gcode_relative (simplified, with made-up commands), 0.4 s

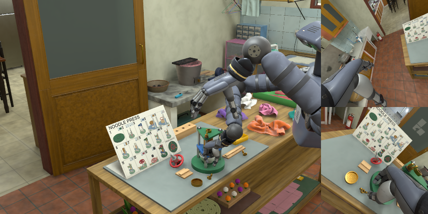R 483 -28 110, 4 -2 -100, 89 -46 4, 14, tips 15 26 125, 15 67 126, 7 42 73, -10 40 66, -22 39 59. L 415 475 579, 0 0 -100, -100 0 0, 96, tips 15 12 123, 21 -106 124, 4 -106 125, -13 -107 122, -28 -104 102. Base. Camera 317 1412 978, 25 -89 -37, -97 -26 -3

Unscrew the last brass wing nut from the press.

T1 G91 G1 X10.5 Y-15.8 Z102.0 A0.3 B1.0 C26.4 S12.4
